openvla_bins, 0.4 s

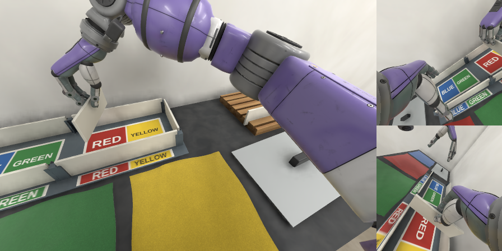R -238 -54 347, -6 77 64, -96 12 -24, 0, tips 14 38 125, 19 54 126, 4 53 125, -13 52 121. L -454 9 154, 0 75 66, 34 62 -71, 96, tips 15 12 123, 21 -106 124, 4 -106 125, -12 -107 122. Base. Head -20 41. Camera 336, 0 -75 -66

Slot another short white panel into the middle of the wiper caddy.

75 144 123 127 108 111 1 128 128 128 128 128 128 128 128 128 128 128 128 128 128 128 128 128 128 255 128 128 128 128 128 128 128 128 128 128 128 128 128 128 128 128 128
